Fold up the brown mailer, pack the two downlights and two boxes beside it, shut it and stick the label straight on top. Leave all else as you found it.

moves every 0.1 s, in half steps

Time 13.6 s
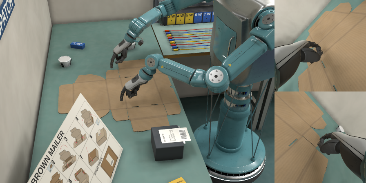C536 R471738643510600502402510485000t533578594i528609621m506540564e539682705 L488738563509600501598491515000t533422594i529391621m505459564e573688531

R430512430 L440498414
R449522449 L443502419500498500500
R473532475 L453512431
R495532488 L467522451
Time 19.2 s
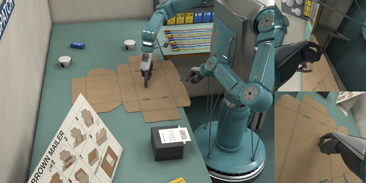C536 R507740616510597522461524411000t533578594i529611621m506540564e535682694 L556739592453588493518501402000t533422594i529390622m505459564e605691503

hold
hold
L500522502
Ri499497501 L497542503
L491544502
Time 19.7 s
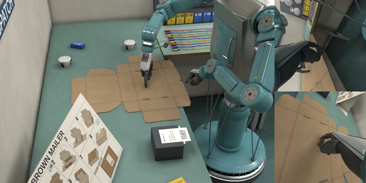C536 R507740616510597522461524411000t533578594i529611621m506540564e535682694 L556743592453588493518501402000t533422594i529390622m505459564e605692504

L484534500
Ri499496501 L478518497
L479502495
L484488498
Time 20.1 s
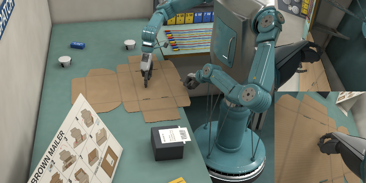C536 R507740616510597522461524411000t533578594i529611621m506540564e535682694 L552747592453588493518501402000t533422594i529390622m505459564e604693505

Ri499495502 L490478500i500499499
L490468498
L486460497i498500500
L480456497503496497500i497500500
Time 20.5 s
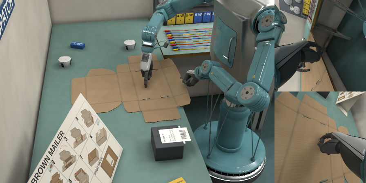C536 R507740615510597522461524411000t533578594i529610621m506540564e535682694 L551742592454588493517501402000t533422594i532390621m505459564e602690505

Ri500495502 L472454495506492493500
L465458494507488487500
L457462492510484484500
L451468490511480480500
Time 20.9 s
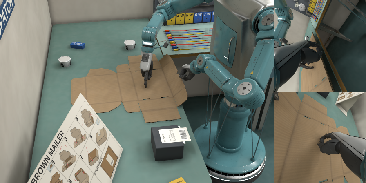C536 R507740616510597522461524411000t533578594i529610621m506540564e535682694 L546733591462592494523504403000t533422594i532390621m505459564e596685504

L449476490509480478500i494500500
Ri500494503 L445484491509480478500
L443494490508478477500i494500501
L443502490508478477500i494501501
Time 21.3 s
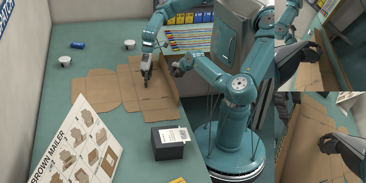C536 R507740616510597522461524411000t533578594i529610622m506540564e535682694 L537730590478598497536505407000t533422594i530390621m505459564e589682505

Ri500496501 L445512491508478477500
L448520492505478479500
L455524491503478480500e474498521
Ri499495502 L467524492502482484500i496499500
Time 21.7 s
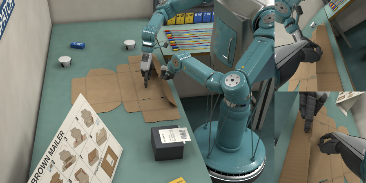C536 R507740616510597522461524411000t533578594i529610621m506540564e535682694 L528733589495600499549502413000t533422594i528391622m505459564e584681510

L475524492501488488500
Ri499494502 L477530492
Ri500495502 L477536492
L481534491i493497499
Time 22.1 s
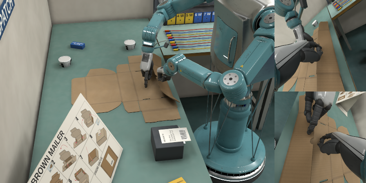C536 R507740615509597523461524411000t533578594i528611621m506540564e535682694 L525735589499600504551504414000t533422594i533394623m505459564e583682511

Ri501494502 L487530493
Li491496498
L489528495i490494498
Ri501495501 Li489493498
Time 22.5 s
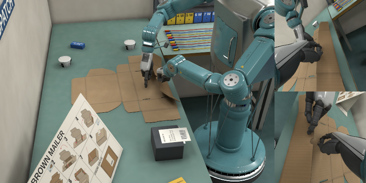C536 R507740615509597523461524411000t533578594i528611621m506540564e535682694 L525736589498600506551506414000t533422594i534394622m505459564e583682511

Li488493498
Ri501494501 L491522496i487493498
R500518508 L505502497i487492497
R502522511i501493502 L519476498i487492497
R505526514i501494502 L527446498i486495498
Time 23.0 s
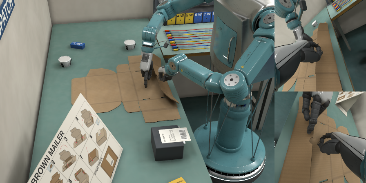C536 R507740616509597522461524411000t533578594i529611620m506540564e535683694 L528733589499600503551503414000t533422594i526388620m505459564e584681510

R506530516 L537426490494492499500i490497498
Ri500494503 L546434470495488497500i496499499
Ri500494503 L549452448493486494500i508503502
Ri499492503 L558474428492484492500i511504503
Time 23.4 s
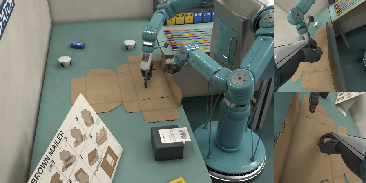C536 R507741616509598520461522411000t533578594i530613620m506540564e536683696 L537720582500600499558499418000t533422594i519386619m505459564e589675502

Ri499491504 L568490415494482492500
Ri499490504 L573496410493482494500i505502501
Ri499490504 L570504414493484494500i502501500
L552536430495490495500
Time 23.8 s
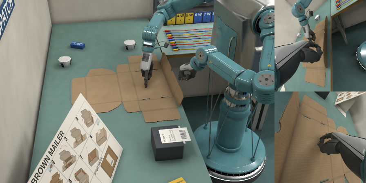C536 R507741616509598519461521410000t533578594i529612621m506540564e536683696 L552718564505600494568493427000t533422594i529390621m505459564e608669490

Ri499490504 L532570450499496498500e559492483
L514590475
Ri499490503 L502588490
Ri500492503 L500558500
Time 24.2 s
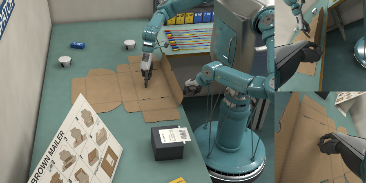C536 R507741616509598519461521410000t533578594i529611621m506540564e536683696 L557735557506600494569491428000t533422594i529390621m505459564e616670488

hold
Ri499491503
Ri499491502
L492502498
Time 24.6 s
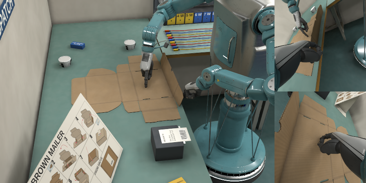C536 R507741616509598519461521410000t533578594i529611621m506540564e536683696 L557737557506600494569491428000t533422594i529390621m505459564e616672489

Ri499490503 L473514493
Ri499488503 L452522486
L446518485500506500500
Ri499488504 L450506486500510500500
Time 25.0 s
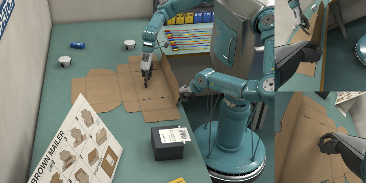C536 R507741616509598519461521410000t533578594i529611620m506540564e536683696 L549741555506600494568491427000t533422594i529390621m505459564e612673491

Ri499488504 L447500489500518500500
Ri499489504 L442500494500524500500
Ri499487504 L440502502500526500500
L442502511500526500500
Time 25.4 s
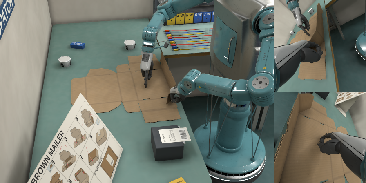C536 R507741616509598519461521410000t533578594i529611621m506540564e536683696 L538741554505600493555491417000t533422594i529391621m505459564e602674494

L445502522500528500500
Ri499487504 L452502530500528500500
Ri499486505 L460500538500528500500i499499500
L467500542498526500500
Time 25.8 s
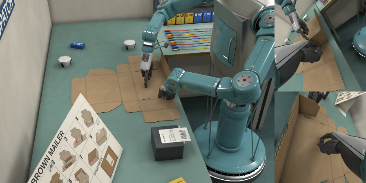C536 R507741616509598519461521410000t533578594i529611621m506540564e536683696 L528741560503600492536492407000t533422594i529391622m505459564e590676501

L477500544498526500500e455500534
L487502544500526500500e462500532
L496502542500526500500i500498499
L503502540500526500500
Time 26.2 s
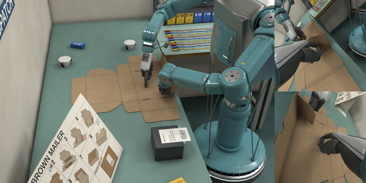C536 R507741616509598519461521410000t533578594i529610622m506540564e536683696 L525741569502600491517491402000t533422594i528391622m505459564e582677509

L511502533500524500500
L512502526500520500500
L512502517500516500500i501498499
Ri499487503 L509502513500512500500
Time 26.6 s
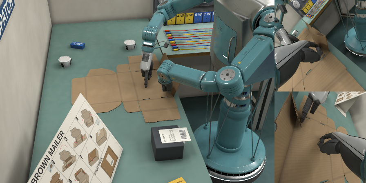C536 R507741616509598519461521410000t533578594i529610622m506540564e536683696 L527741575500600491502491400000t533422594i528390621m505459564e579678512

hold
L501500502
L500500500i501499500
Ri499486504
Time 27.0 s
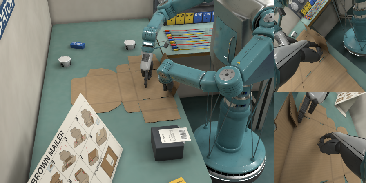C536 R507741616509598519461521410000t533578594i529610621m506540564e536683696 L528741576500600491499491400000t533422594i528389621m505459564e579678512

L497502497i502500500
L487500485500488500500
L480500473500476500500
L483500467500472500500
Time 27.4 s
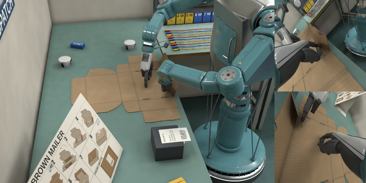C536 R507741616509598519461521410000t533578594i529610621m506540564e536683696 L526740573500600491508491401000t533422594i530389621m505459564e580677511

L492500465500476498500
L496498466500478500500i499500500
R503524515 L498496467500478500500i499501500
R491498520i498486505 L506490466500478500500
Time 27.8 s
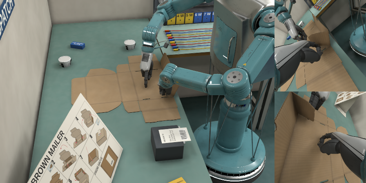C536 R507741616509598519461521410000t533578594i529610621m506540564e536683696 L525740565502600491525491404000t533422594i529390621m505459564e585677506

R475474527i498485505 L514482466500478500500
R443470532 L520478468500480500500e533478465
R420480534i500504499 L520470470500480500500
R417494538i501512496 L511444480500482500500
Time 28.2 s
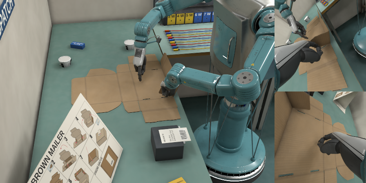C536 R496736623511596525461527412000t533578594i527598625m506540564e533678695 L529735558503600492540491409000t533422594i529391621m505459564e592673499

R426502534i501512496 L497416487500484500500
R456514520 L471418475500486500500
R484526508 L445438454500486498500
R499526504 L424468439500486498500
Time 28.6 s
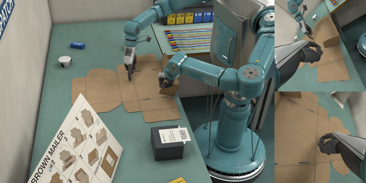C536 R486738628511596525462528412000t533578594i528609622m506540564e532678693 L523719552504600492550491414000t533422594i529390621m505459564e592666496

R503520505 L415490432500484500500
R504518507 L413504432500484500500e461494526
R506524510i500501500 L417518435500484500500e458498531
R505528512 L434552449498484501500e465514533
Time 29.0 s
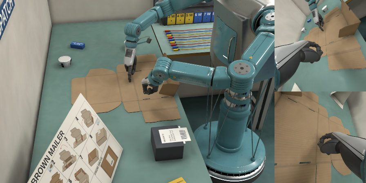C536 R486740628510597523461525411000t533578594i529610621m506540564e533679694 L506718538506600494560492420000t533422594i529390621m505459564e583665502

R507532514 L457586465498484501500
L479602483498486500500
R506530508 L495600495500488500500
Ri500498501 L500578500
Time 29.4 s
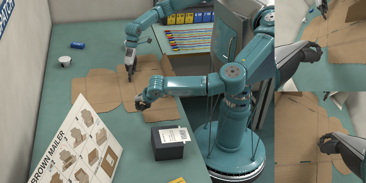C536 R486741629509598520461522411000t533578594i529612621m506540564e534679696 L500737534507600494568491427000t533422594i529390621m505459564e580673508

Ri499497501 L500552500498498501500
L498526501
Ri499497501 L498510501
Ri500496501
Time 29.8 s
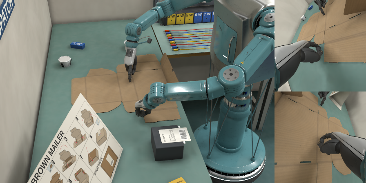C536 R486741629509598520461522411000t533578594i529612621m506540564e534679696 L501743534506600494569492428000t533422594i529391621m505459564e580676510

hold
L498506501i499500501
L497506512
Ri499495502 L494506523
L494506525i500499499
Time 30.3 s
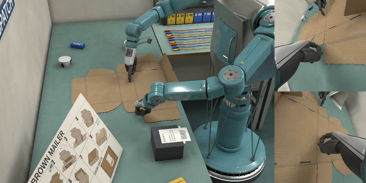C536 R486741629509598520461522411000t533578594i529611620m506540564e534679696 L500743536505600494569492428000t533422594i528391622m505459564e580676510

L495506521i501498499
Ri499495503 L497502514
Ri499494503 L498500508
L499492506i503495498
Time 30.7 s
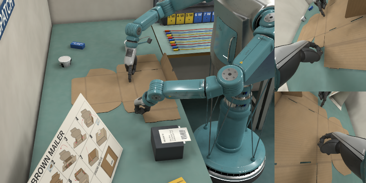C536 R486741628509598520461521410000t533578594i529611621m506540564e534679696 L500743538505600494569492428000t533422594i526394623m505459564e579676511

L498482508i504495498
L498472510i504494498
Ri500494502 L499466514i505493497e498478489
L497462522
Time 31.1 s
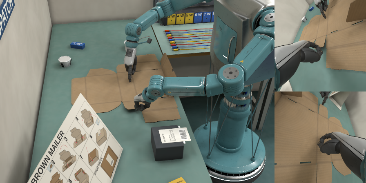C536 R486741628509598520461521410000t533578594i529610621m506540564e534679696 L500738539506600493569491429000t533422594i527393623m505459564e579673509

L495458530
L495460538502502499500i506491496
L494464544
L494470552
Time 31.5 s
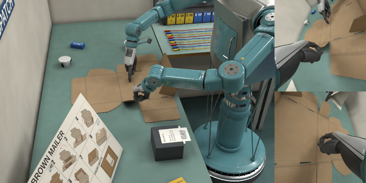C536 R486741628509598520461522411000t533578594i529610621m506540564e534679696 L499728545505600494570492429000t533422594i528393622m505459564e578669508

L492480560i505491496
L488486559i502495498
Ri499493503 L488494557i501495498
L488508559i500499500
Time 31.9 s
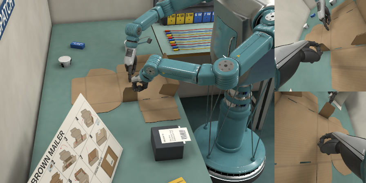C536 R486741628509598520461521411000t533578594i529611621m506540564e534679696 L497725557506600494569491428000t533422594i533384618m505459564e574669512

L488522559i500499499e478504532
Ri499494502 L489534553i499501500
L489538547i498500500
L493546539i498500501
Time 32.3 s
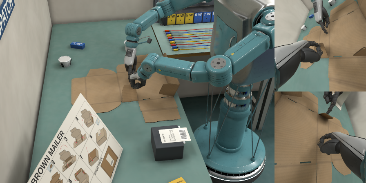C536 R486741628509598520461521411000t533578594i529611621m506540564e534679696 L495731569506600494569491428000t533422594i532384618m505459564e569671520

L493546531i498501501
Ri499493502 L494548523i498503502
L494544517i498504502
L496528507i499504502
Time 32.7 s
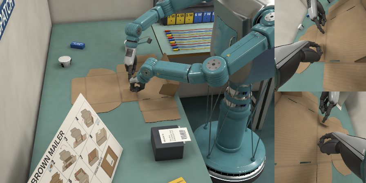C536 R486741628509598520461521410000t533578594i529610621m506540564e534679696 L495740574506600494569491428000t533422594i529386620m505459564e568675526

L498510501
Li499503501
hold
Ri499492503 L499504498i499504501
L499484494i500505501
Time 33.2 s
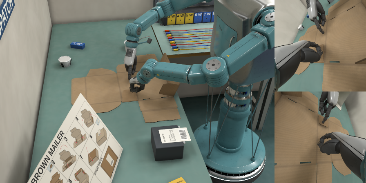C536 R486741628509598520461521411000t533578594i529610621m506540564e534679696 L494741575505600495569493428000t533422594i528388621m505459564e568676526

L500456490i500506502
L498428489
R510524511 L501414488i501500500e497454470
R527498507e495488505 L508408483i500497499
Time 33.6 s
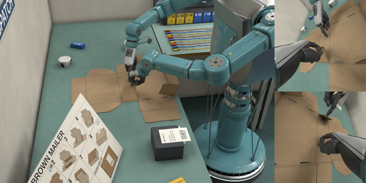C536 R486741628509598520461522411000t533578594i528611621m506540564e534679696 L495727573506600494569492428000t533422594i528394622m505459564e568669521

R551472502 L519412472i500497499
R582470491i501493502 L542440446500498500500
R603482481i501503499 L562472420
R608498479i501506498 L571494408502498499500
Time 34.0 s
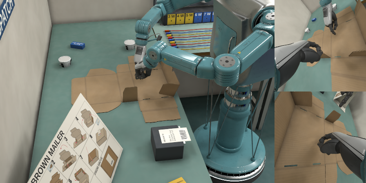C536 R502736627510596525461527412000t533578594i528603624m506540564e535678702 L503714562505600493570492429000t533422594i529391622m505459564e576663508

R595504482i501506498 L571502408502498499500
R556514489 L571502408e586488434
R521524499 L573502409500498500500e588482443
R503526503 L571502408
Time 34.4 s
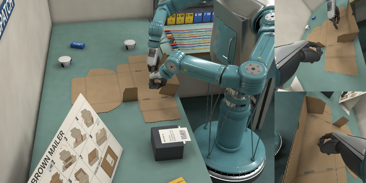C536 R515738624511596525461527412000t533578594i529609622m506540564e538681703 L518714542505600495571493430000t533422594i529391622m505459564e595661493

R502520507 L571504408
R502518509 L569518410500498498500
R504524509i500501500 L561538418
R504528511 L542570444500498500500
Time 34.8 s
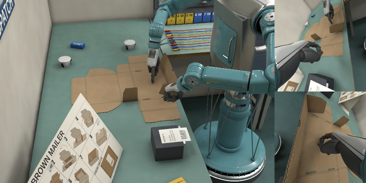C536 R516740625510597523461525411000t533578594i529610621m506540564e539682705 L533717523505600495571493430000t533422594i529391622m505459564e613659486

R505532514 L522598468500498500500
L507606487
R504530509i500499500 L501598496e487530509
Ri500499500 L498574500500498500500
